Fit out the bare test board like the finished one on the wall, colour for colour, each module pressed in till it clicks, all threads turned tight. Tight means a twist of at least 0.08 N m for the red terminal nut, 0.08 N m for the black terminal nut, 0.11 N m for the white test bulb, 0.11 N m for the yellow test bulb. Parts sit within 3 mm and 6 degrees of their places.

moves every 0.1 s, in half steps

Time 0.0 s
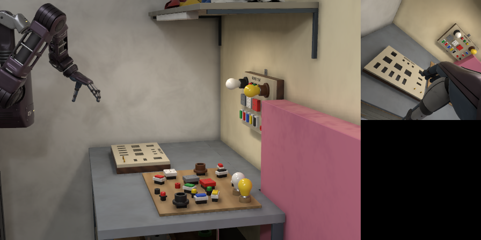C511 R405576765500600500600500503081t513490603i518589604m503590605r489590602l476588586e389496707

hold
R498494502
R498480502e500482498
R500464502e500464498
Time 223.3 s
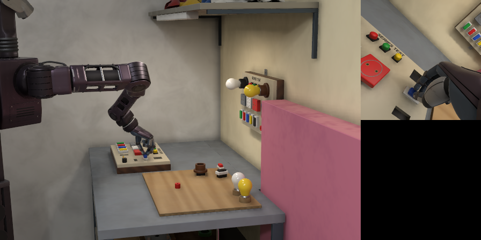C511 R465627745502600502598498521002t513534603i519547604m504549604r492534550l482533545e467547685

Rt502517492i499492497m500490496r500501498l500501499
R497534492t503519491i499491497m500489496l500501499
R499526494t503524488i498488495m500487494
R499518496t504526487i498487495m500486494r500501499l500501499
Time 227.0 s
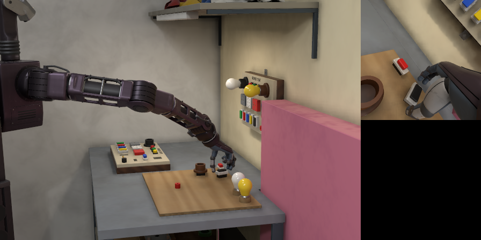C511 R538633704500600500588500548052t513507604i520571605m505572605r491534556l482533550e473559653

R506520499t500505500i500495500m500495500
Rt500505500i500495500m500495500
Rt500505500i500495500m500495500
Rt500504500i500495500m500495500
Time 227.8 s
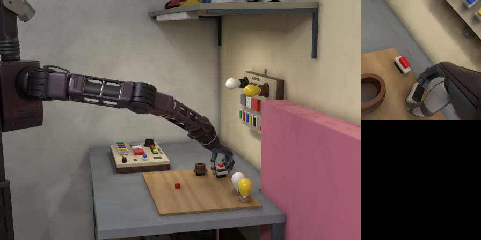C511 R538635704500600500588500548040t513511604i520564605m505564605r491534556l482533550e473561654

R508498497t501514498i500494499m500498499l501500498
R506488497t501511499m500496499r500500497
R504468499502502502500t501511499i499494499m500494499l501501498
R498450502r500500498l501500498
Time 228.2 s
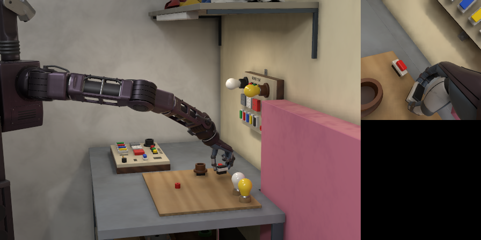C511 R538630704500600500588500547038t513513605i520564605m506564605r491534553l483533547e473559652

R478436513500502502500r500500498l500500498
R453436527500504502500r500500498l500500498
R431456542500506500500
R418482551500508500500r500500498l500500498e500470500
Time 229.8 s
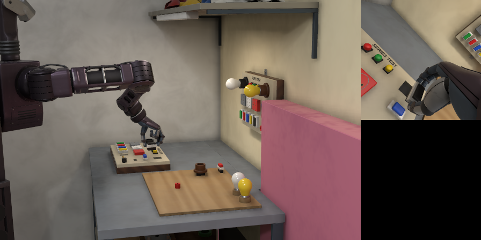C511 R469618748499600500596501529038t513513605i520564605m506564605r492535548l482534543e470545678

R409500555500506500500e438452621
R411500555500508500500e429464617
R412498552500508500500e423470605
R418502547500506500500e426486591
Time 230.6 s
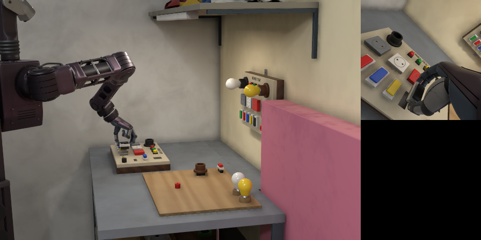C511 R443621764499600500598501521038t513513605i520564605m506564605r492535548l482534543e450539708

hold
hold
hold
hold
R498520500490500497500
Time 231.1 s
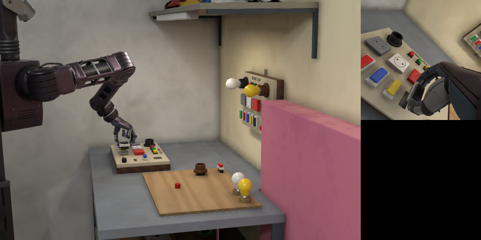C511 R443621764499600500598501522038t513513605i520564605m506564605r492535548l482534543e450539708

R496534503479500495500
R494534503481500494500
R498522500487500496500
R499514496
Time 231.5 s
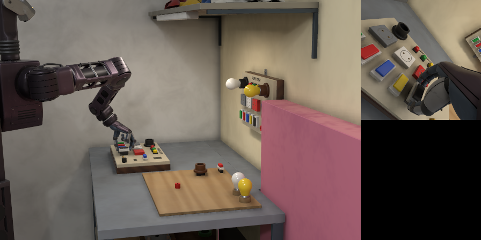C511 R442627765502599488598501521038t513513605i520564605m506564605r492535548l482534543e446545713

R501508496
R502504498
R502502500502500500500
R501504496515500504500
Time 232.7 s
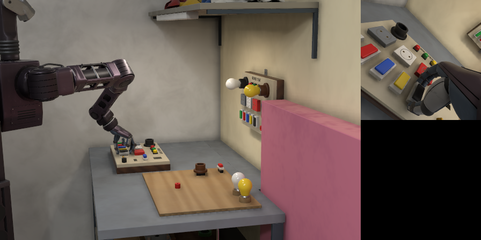C511 R442630764499600500598500521038t513513605i520563605m505563605r492535548l482534543e449546710

R501494496t500499500i500501500m500501500r500499500l500499500
R501486494500500498500t500497500i500503500m500503500r500499500l500499500e484486514
R499486496t500496500i500504500m500504500
hold
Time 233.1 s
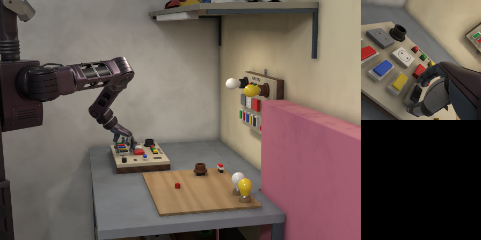C511 R442628764501600500598499521044t513510605i520566605m505566605r492534548l481534543e449544710

Rt500499500i500503500m500503500r500500503l500500502
hold
Rt500506500i500494500m500494500r500500507l501499507
Rt500512500i500489500m500489500
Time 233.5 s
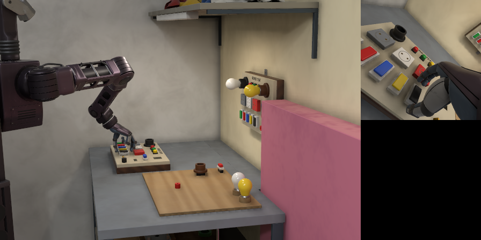C511 R442628764500600500598499521045t513510605i520567605m505567605r492534551l482533546e449544710

Rt500512500i500490500m500493500r500500504
Rt500505499i500498499r500500501l500500501
Rt500508498i500497499m500496499r500500498l500500498
Rt501510497i499495499m500495498l501500498
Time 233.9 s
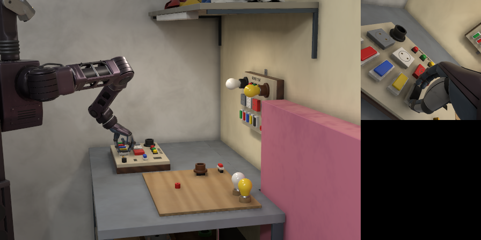C511 R442628764500600500598500521029t513518604i520560605m505560605r492534555l482533550e449544710

R501502496m500495498r500500498l501500498
R501508496i499494499m500495498r500500498l501500498
R499514494r500500498
R499522492i500495499m499496499r500500498l500500498
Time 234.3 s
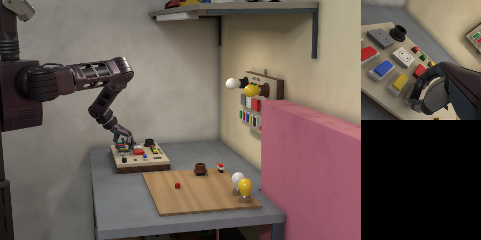C511 R442628764501600501598499521028t513518604i520559605m506559604r492534552l483533547e449544710

R497532490r500500498l500500498
R496538488
R496542488t500510499r500500498l500500498
hold
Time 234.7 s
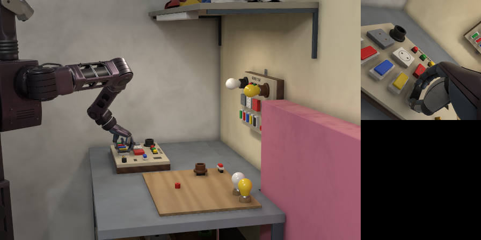C511 R442629764502600503598497521028t513519603i520560604m505559604r492534550l482533545e449545710

R499540490
R501528494r500501499l500501499
R503516495
R504510497
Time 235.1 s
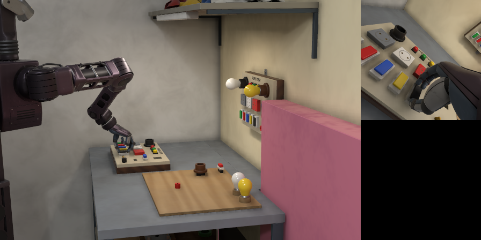C511 R442628764502600502598498521028t513519604i520559605m505559604r492535548l482534544e449545710

R502506498r499501499l500501499
R501506496
R501506496
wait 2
R501504496t500505499i500498500m500498500
R501502496t500501500i500500501m500499500
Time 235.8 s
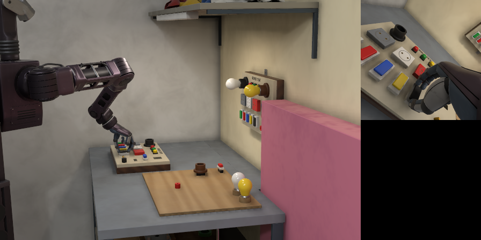C511 R442628764501600500598499521029t513518604i520559605m505559605r491535547l482534543e449545710

R501500496t500498500i500502500m500502500
R501494496t500496500i500504500m500504500
R505472493t500490500i500511500m500512500r500500501l500500501e489474508
R514454486502500498500r500499504l500499504e496464501
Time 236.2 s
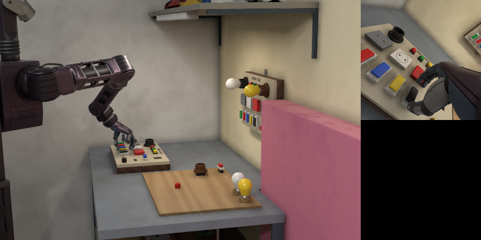C511 R443624763501600500598499521043t513511605i520566605m505567605r491535548l482534543e450542709

R542462466501502494500i500507500r500499503e515466480
R571480446501502492500t499498500r500499505e531478463
R590494433503500490500l501499503e536482455
R594500431503500490500r500500504e536484451
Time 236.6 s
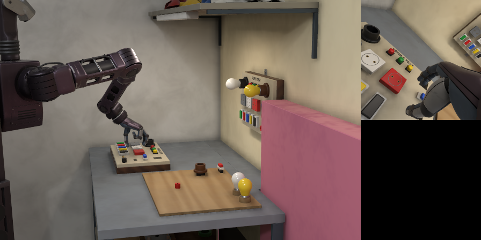C511 R458620753507600502598493521051t513507605i520571605m505571605r491534553l482533548e457536700

R590502431503500490500r500500502l501499502
R592502433503500490500
R592502433501502490500r500500501l500500501
R592502433501502490500e533508433
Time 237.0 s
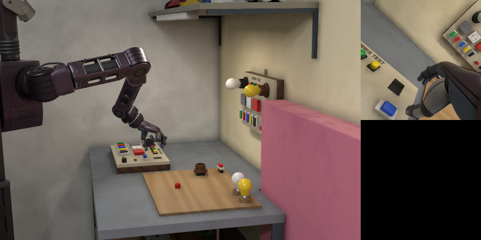C511 R477620739514599503597486520051t512507605i520571605m505571605r491534555l482532550e466535685

R590502433503500490500e534520423
R590502433503500490500e533534413
R592502431503502490500e526540410
R592502431503502490500e518542411
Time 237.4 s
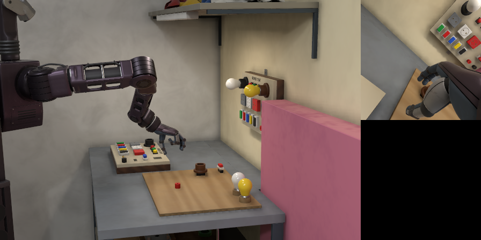C511 R496620726521598504596479519051t512507605i520571605m505571605r491534556l482532550e473542665

R590506435503500490500e511546416
R588510438503500490500
R571518446
R551522463501500494500
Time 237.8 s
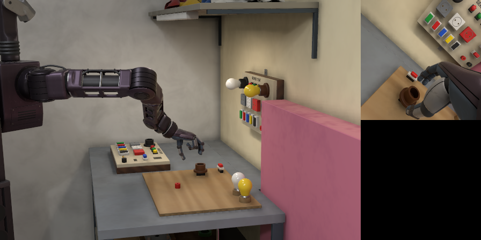C511 R512622714526596505594473519051t512507605i520571605m505571605r491534556l482532550e474549650

R528518480501500496500e498528484
hold
hold
hold
hold
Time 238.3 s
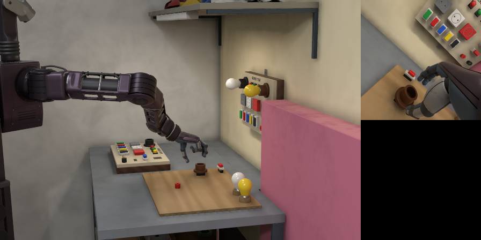C511 R514624713528596506594472519051t512507605i520571605m505571605r491534556l482532550e474553647

hold
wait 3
R516518502495502523500i500501500m500501501
R531532504492502544500
R531536506492500542500
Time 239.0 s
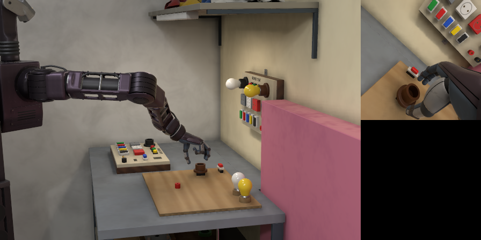C511 R517627713513599502597487519052t512507605i520571605m505572606r491534556l482532550e474552650

R521534503496498529500
R508528501498500514500
R504520497
hold
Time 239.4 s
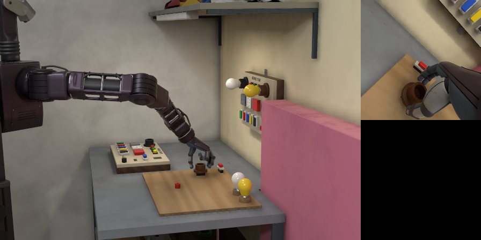C511 R519632714500600500598500519052t512507605i520572605m505572606r491534556l482532550e474554654

hold
hold
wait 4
R501504496t500504500i500495500m500495500
R501506496
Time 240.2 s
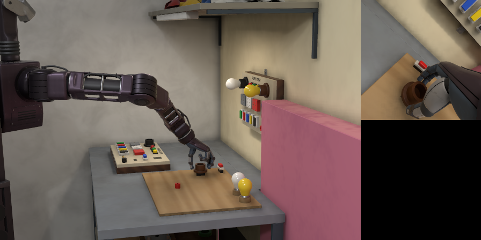C511 R519633713500600500598500519048t512509605i520569605m505570606r491534556l482532550e474554654

Rt500504500i500495500m500495500
Rt500504500i500495500m500494500
Rt500504500i500495500m500494500
Rt500504500i500495500m500494500
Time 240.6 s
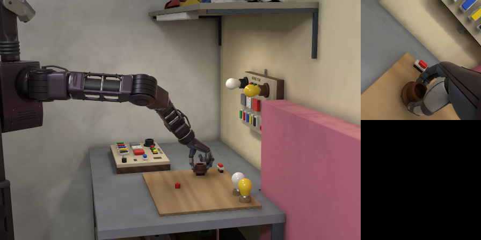C511 R519633713500600500598500519037t513513605i520563605m505563606r491534556l482532550e474554654

Rt500504500i500495500m500500499
Rt500499500i500495500
Rt500499500i500497500
R500498500t501505499m500496499r500500499
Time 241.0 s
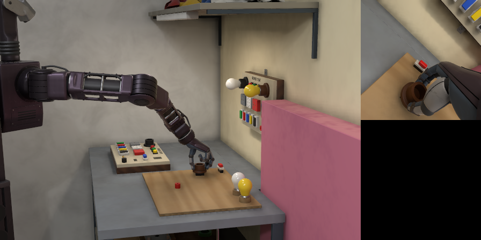C511 R519633713500600500598500519036t512512605i520559606m505563605r491534556l482532550e474554654

R500488500t501512498i499497499m500493499r500500497l501501498
R500468498t501513498i499496499m500493499
R496450501500498500500i499493498l501500498
R480436517500496500500m500496499r500500498l500500498e502458498
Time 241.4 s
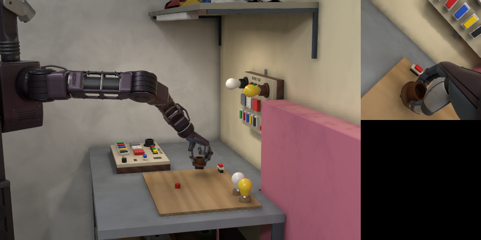C511 R518625714500600500598500520031t512516604i520560605m505559605r492534553l483533548e474551652

R460436534500494502500r500500498e499456510
R441454552500492502500t501511498r500500498l500500498e500468526
R428482562500492500500e498482545
R422496567500492500500r500500498l500501498
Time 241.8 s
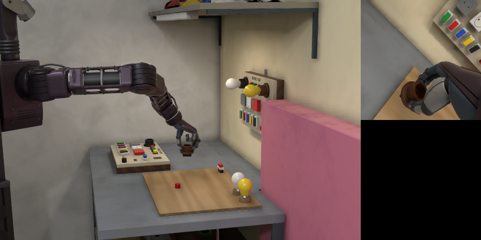C511 R505617726500600500597500525031t512516604i520560605m505559605r492534551l482533545e474545655

R420500567500492500500
R420502567500490502500
R420502567500490502500r500501498l500501499e488494572
R422502565500492500500e483494581
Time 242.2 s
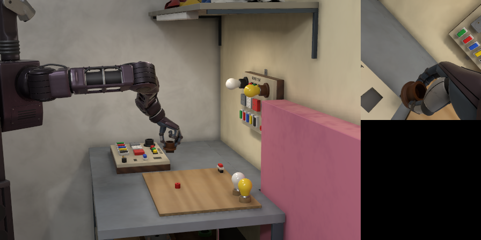C511 R488617740500600500595500531031t512516604i520560605m505559605r492535548l482535544e473545667

R427504560500492500500e480498577
R442514546e482508561
R462524529502496502500e484512549
R484520512e488510534
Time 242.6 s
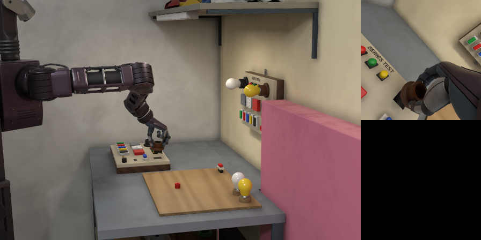C511 R478620749500600500594500535031t512516604i520560605m505559605r492535548l482535543e470547678

R494510503500498500500m500496499r500501499l500500499
hold
hold
R501514496494500489500
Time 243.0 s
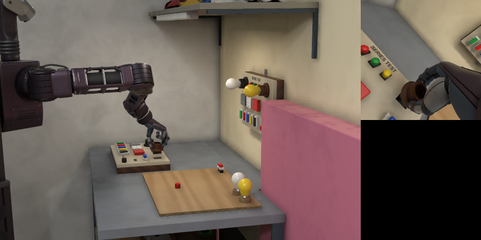C511 R477621750500600500594500535031t512516604i520560605m505559605r492536547l481535543e469547679

R499526496487500480500
R498526498490500483500
R500518500
R501512496
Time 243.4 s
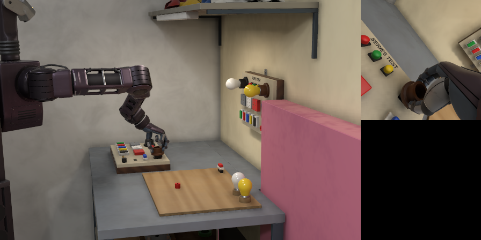C511 R478625750510599494593493535031t512516604i520560605m505559605r492536547l481535543e468550684

R499508496
R496506499
R494504503
R500504500505500509500
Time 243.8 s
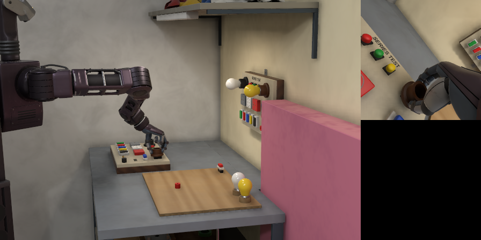C511 R477626750509599494593494535031t512516604i520560605m505559605r492536547l481535543e467551684

R507506493510500517500
R509508491510500517500t502509499i499494499
R507510493507500509500t502507499i499495499m500497499
Rr500500501l501500501
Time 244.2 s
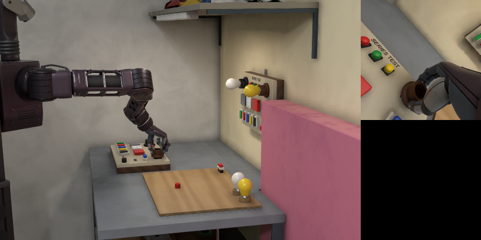C511 R478627749500600500594500535032t513515604i520560605m505559604r492536547l481535543e469552680

Rt501508499
Rt501510499i499494499
Rt501511498m500497499r500500499
R499508496t501512498
R499516494l500500499
R499526492
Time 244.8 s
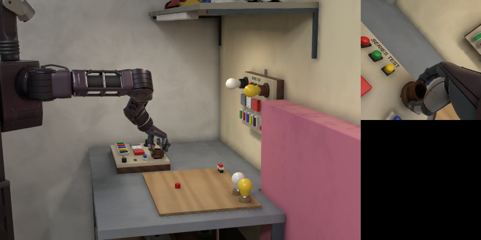C511 R478628749500600500594500535031t512515604i520560605m505559604r492536547l482535543e469552679

R497532492m500496499
R497538490e491514521
R497544490498500502500
R498544488
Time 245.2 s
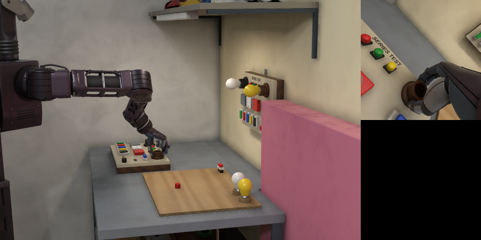C511 R477629749501600502594498535031t513516604i520561605m505559604r492536547l482535543e469553680

R498546488
R498542488t500509499m500496500
R501530492t500507499i500494499m500497500r500500501l500500501
R503516495
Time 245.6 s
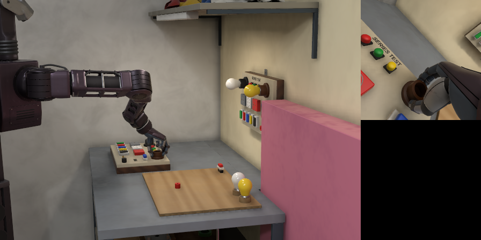C511 R477629749501600502594498535032t513516604i520561605m505559604r492536547l482535543e469553680

R503508495
R501504496t500510499i499493500m500496500
R501502496
hold
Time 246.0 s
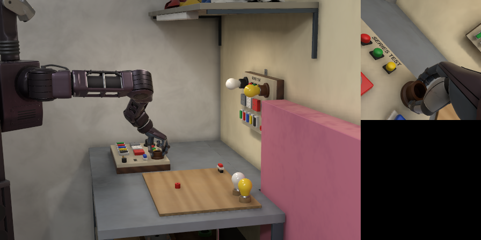C511 R478629749500600501594500535031t513516604i520560605m505559605r492535548l482535543e469553680

hold
Rt500512498r499501499l500500499
Rt500509499i499496499m500498499
Rt500503500i500499500m500499500r501500500l501500500
R499502496t500499500i500501500m500501500r501499501l500500501
R499498496t500497500i500503500m500503500
R501492496t500495500i500505500m500505500
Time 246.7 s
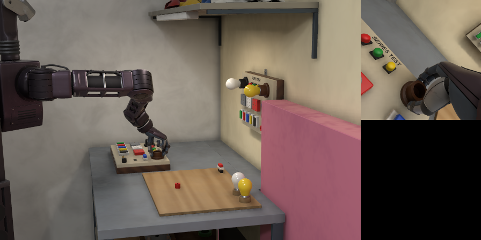C511 R478629749500600500594500535036t513513605i520562606m505561605r492535548l481535544e469553679

R503472492500502500500t500492500i500509500m500510500r499500502l500500502
R505454479t500496500i500507500m500508500r499499503l501498504e505464491
R515460444500504500500l501499503
R526480408500506500500t500501500i499500500r500498503
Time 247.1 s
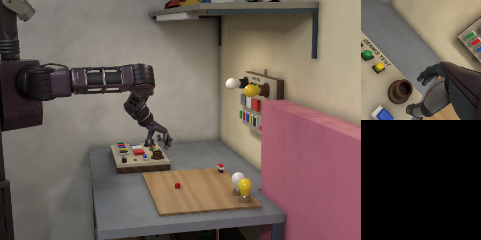C511 R479621741500600500594500533049t513508605i520570606m505569605r491534551l482533547e471547674

R531496387500508500500r500498503l500500501
R533502385500506500500l500500501
R531504387500506500500r500500502l500500501
R531504389500506500500l500500501
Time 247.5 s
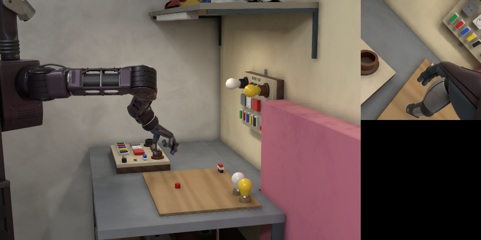C511 R486621718500600501596500528048t513509605i519569606m505570605r492533554l482534548e474547651

R531502387500508500500l500500501
R531502385500508500500r500501501l500500501
R531504387500506500500
R531506387498506500500
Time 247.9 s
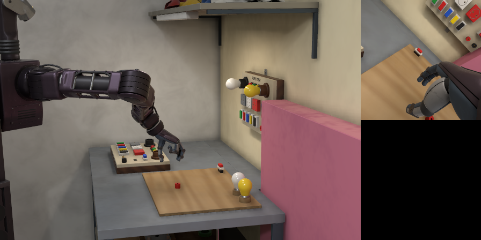C511 R492621695500600501597500524048t513509605i519569606m505570605r492534555l482534549e470549628

R532514391498506500500
R530524397500506500500
R523534420500506500500
R517540445
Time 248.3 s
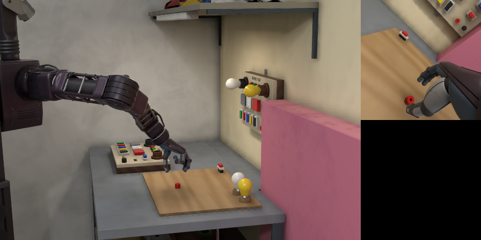C511 R497626676500600500598500520048t513509605i519569606m505570605r492534555l482534549e462551611

R509528475
R505514489
hold
hold
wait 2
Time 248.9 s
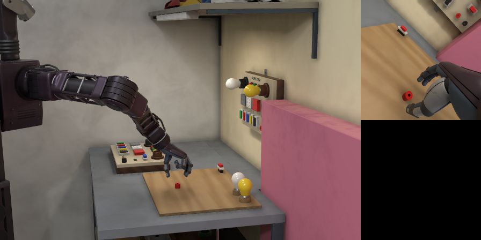C511 R498628674500600500598500520048t513509605i519569606m505570605r492534555l482534549e461551610

R502504500
R502504502
hold
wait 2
R502514498t500504500i500496500m500495500l501499501
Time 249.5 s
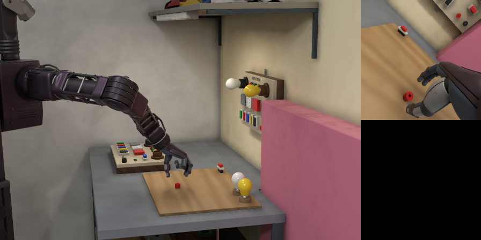C511 R498628674500600500598500520048t513509605i519569606m505570605r492534555l482534549e461551611

R504524497
R504530497t500505500i500495500m500495500
R504530499t499504500i500495500m500495500
R502530498t499504500i500494500m500495500
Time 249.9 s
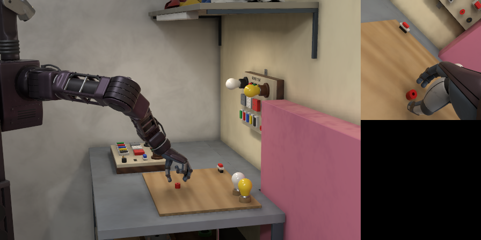C511 R498633674500600500598500520037t513514605i519564606m505563605r492534555l482533550e463552613

R502526500t500505499i500494499m500495500e506512513
R502520498t500505500i500494500m500495500
R502514498t500505500i500494500m500495500
Rt500504500m500495500
